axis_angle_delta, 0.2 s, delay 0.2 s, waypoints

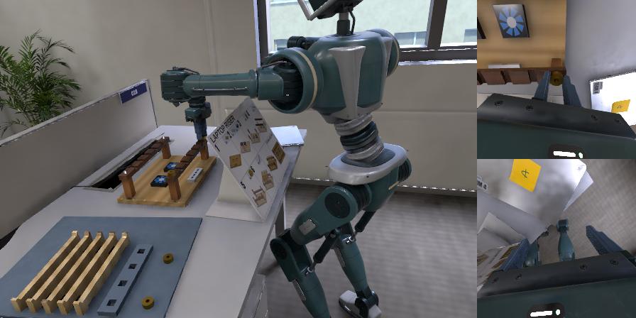R 327 -133 209, 0 0 -100, 0 -100 0, 110. L 478 264 126, 0 -1 -100, 37 -93 1, 25. Base. Camera -602 930 605, 71 -55 -43, -64 -76 -9

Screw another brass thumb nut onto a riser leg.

right position: 0.0 0.0 0.1
left position: 0.0 0.0 0.0; rotation: 0.00 -0.01 -1.00 50.9; gripper: 1.6
base: 0.0 0.0 0.0
